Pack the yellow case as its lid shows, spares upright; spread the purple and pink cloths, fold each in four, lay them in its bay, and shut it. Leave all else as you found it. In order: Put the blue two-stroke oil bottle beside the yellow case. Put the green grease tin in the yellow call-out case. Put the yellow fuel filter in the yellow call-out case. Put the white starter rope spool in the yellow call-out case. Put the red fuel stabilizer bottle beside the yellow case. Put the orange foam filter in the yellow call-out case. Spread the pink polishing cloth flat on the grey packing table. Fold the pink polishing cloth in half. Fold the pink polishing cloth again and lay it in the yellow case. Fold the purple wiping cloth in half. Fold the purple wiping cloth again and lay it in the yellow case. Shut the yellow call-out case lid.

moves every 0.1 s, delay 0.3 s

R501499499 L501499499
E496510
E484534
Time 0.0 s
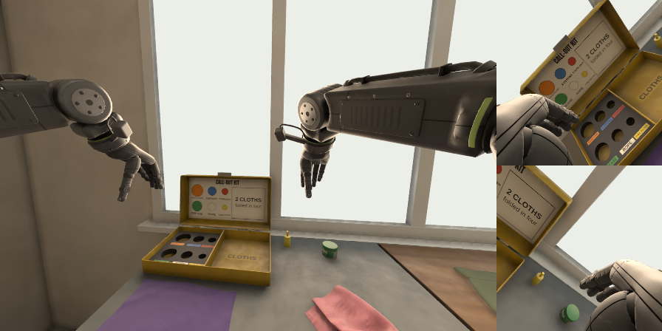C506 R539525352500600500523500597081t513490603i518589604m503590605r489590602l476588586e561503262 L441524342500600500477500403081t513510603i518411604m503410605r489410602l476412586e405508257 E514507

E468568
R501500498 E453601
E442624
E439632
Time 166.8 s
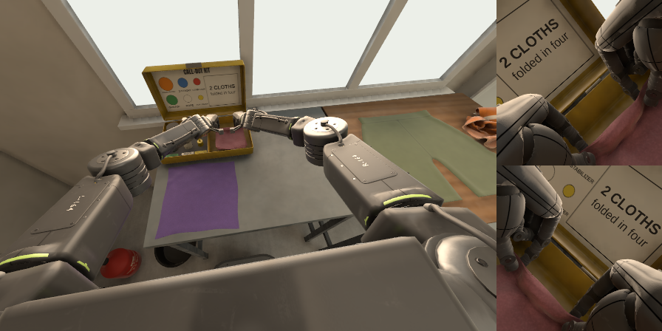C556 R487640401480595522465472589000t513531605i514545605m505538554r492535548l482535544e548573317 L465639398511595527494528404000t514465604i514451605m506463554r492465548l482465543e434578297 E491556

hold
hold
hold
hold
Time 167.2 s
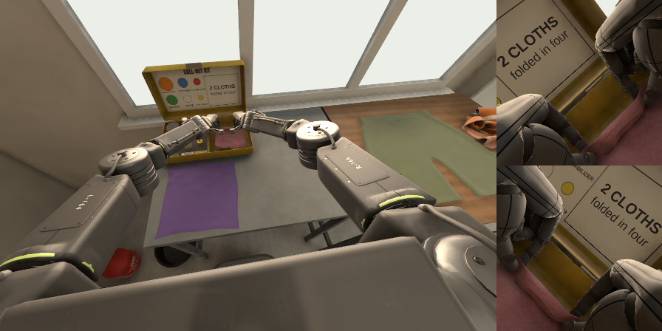C556 R487640403481595525465470589000t513531605i514545605m505538554r492535548l482535544e545575317 L465640399511595529495530405000t514465604i514451605m506463554r492465548l482465543e437579298 E491556

hold
hold
R501498496 L499498496
L499498495
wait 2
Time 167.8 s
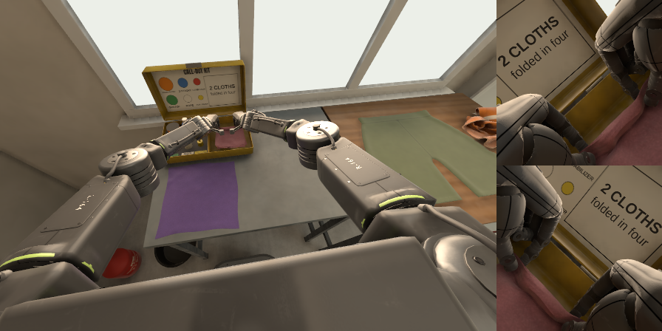C556 R487640403481595525465470589000t513531605i514545605m505538554r492535548l482535544e545575317 L465640399511595530495530405000t514465604i514451605m506463554r492465548l482465543e437579298 E491556

hold
R500498497 L500498498
Rt500504498i501497499m500499501r500500501l500500501 L500497498t499499499i500502499m500500501r500500501l500500501
R501497497t499496499i499506500m500499503r500499504 Lt499507500i500496500m500499503r500502503l501502502
R501498497t499490500i499513500m500498505r500498504l500499504 L501497497t498514501i499491501m500500504r500501504l500501503
Rt499489500i499513500m500500506r500499505l500499503 Lt499513501i499491501l500501503
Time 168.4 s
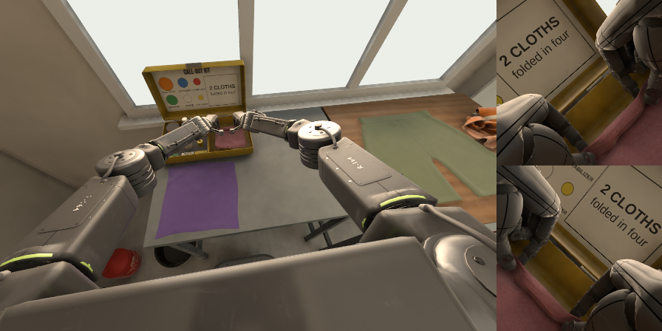C556 R487640403481595525465470589000t513531605i514545605m505538554r492535548l482535544e546575317 L465640399511595530495530405000t514465604i514451605m506463554r492465548l482465543e435579297 E491556

Rr500500504 Lm499500503r500500502
Rt500497500m500500502l501499503 Lr500500502
Rm500500501 Lm500500502l500500501
Lr500500502l500500501
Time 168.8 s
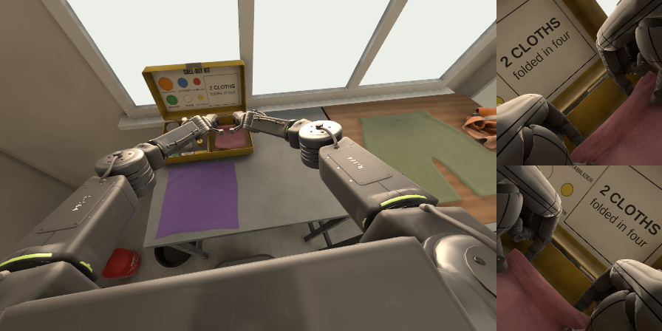C556 R487640402481595525465470589010t512523604i513556605m506536560r492534553l482534547e546575317 L465640399511595530495530405011t512476605i513444605m506462558r492466552l482467546e435579297 E491556

R502492495t500495500i500505500 L500492496t500504500i500496500l500500501
R504480492t500493500i500507500e519486506 L500480492t500507500i500493500m500500501r500500502l501500501
R507466489 L500466488r500500501l501500501e471485498
R508455486 L501455485m500501501l500500501e466479497
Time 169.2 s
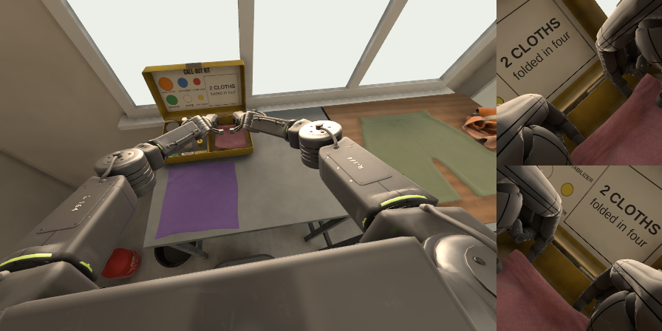C556 R487640402481595525465470589015t512520604i513559605m506536562r492534555l482533550e546575317 L465640399511595530495530405015t513480605i513441606m505463561r492466554l482467548e435579297 E491556

R509452479499498500500 L500452481500503501500l500500501
R508454471499495499500 L499454476499507503500
R507464463498491497500 L496465472499513504500
R504478457497488496500 L495479471498518505500
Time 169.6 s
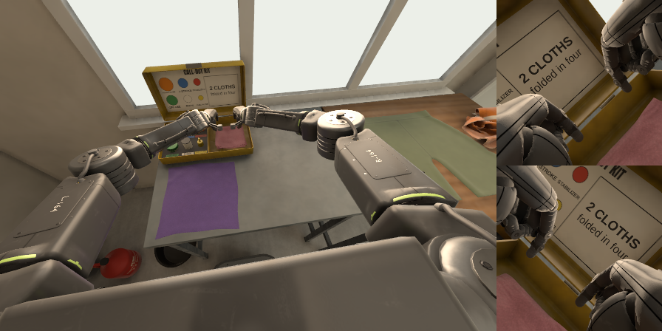C556 R489629399481595525465469589025t512513604i513566605m506536562r492534556l482533550e556569319 L465629396511595530495531405025t512486605i513435606m505463562r492466555l482467549e426575296 E491556

R502491454496486495500 L493491471497521506500
R500498453496484495500e519485498 L493498471497522507500
R499501453497484495500e517485497 L493500471497522507500
R499501453497484495500 L494501471497522507500
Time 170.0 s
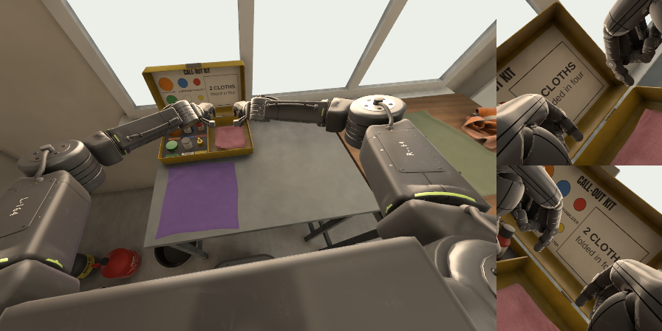C556 R491618387482596522456472585025t512513604i513566605m506536562r492534556l482533550e570560320 L464618387510596527479529407025t513487605i513434606m505463562r492466555l482467550e413567293 E491556

R500500452496485494500 L494500471498522507500
R500501452496484494500 L493500471498522507500
R500501453496484494500 L493500472497522507500
R499501453496484495500 L493500472497523507500e490489494
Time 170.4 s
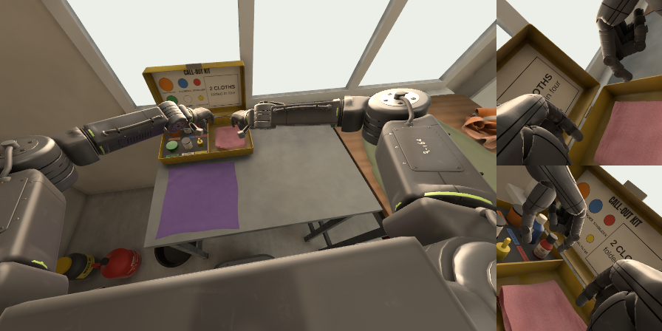C556 R491618372484597516440478576025t512513604i513566605m506536562r492534556l482533550e577556319 L461618377508597522454523414025t513487605i513434606m505463562r492466555l482467550e406561289 E491556

R499501453496485495500 L494500471497523507500
R499501452496485494500e502486500 L494500471498523507500
R499501452497484494500e501485501 L494499471498522507500
R499501452497484494500e499484500 L494500472498522507500
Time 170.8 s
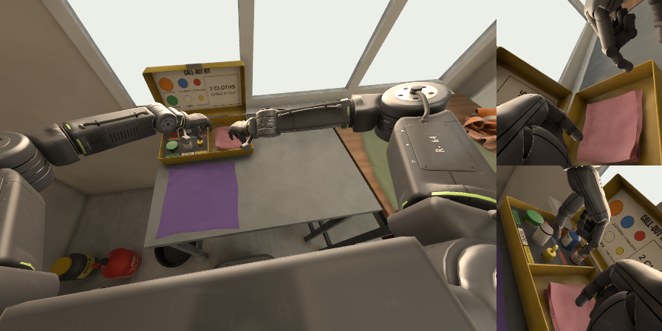C556 R491618356488599509425485565025t512513604i513566605m506536562r492534556l482533550e581552318 L459618368505598517431516429025t513487605i513434606m505463562r492466555l482467550e401555287 E491556

R498501451497484495500 L494500472497522506500
R495503449496483495500 L494502471497522506500
R488505446496483495500 L494504473498520506500
R480508443497483496500 L494508477498516505500
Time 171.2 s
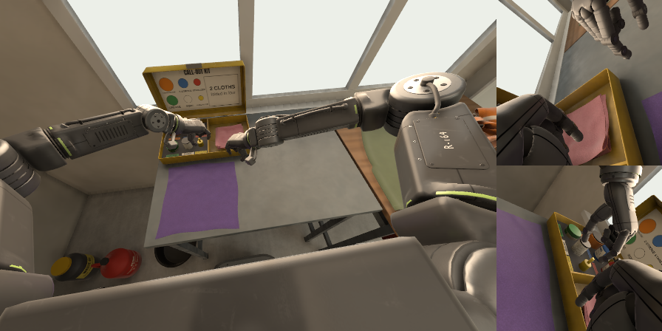C556 R491618340494600505414492551025t512513604i513566605m506536562r492534556l482533550e583547317 L457618358500599515414508449025t513487605i513434606m505463562r492466555l482467550e397555283 E491556

R471511443498484497500 L495511482499510504500
R465513446499485498500e461514511 L496514486499505502500
R461515448500486499500e454518510 L497515490
R459515449500487500500e452519508 L497516491
